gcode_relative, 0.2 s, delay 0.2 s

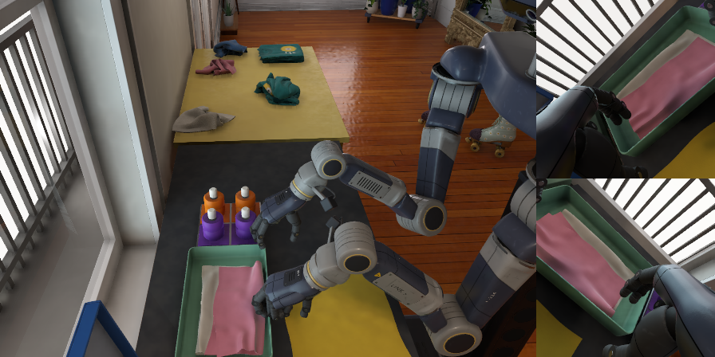R 522 -12 124, 0 0 -100, 99 16 0, 63, tips 15 8 124, 24 86 126, 6 86 125, -10 40 66, -21 39 60. L 521 190 124, 0 0 -100, -99 14 0, 62, tips 15 -9 125, 23 -86 126, 6 -86 125, -10 -40 66, -21 -39 60. Base. Camera 579 713 848, -4 -80 -60, -100 5 0

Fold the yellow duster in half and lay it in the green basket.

T1 G91 G1 X-18.6 Y4.0 Z-8.1 A0.0 B-0.2 C0.0 S70.0
T2 G91 G1 X-19.1 Y3.3 Z-8.5 A-0.1 B-0.1 C0.0 S70.4
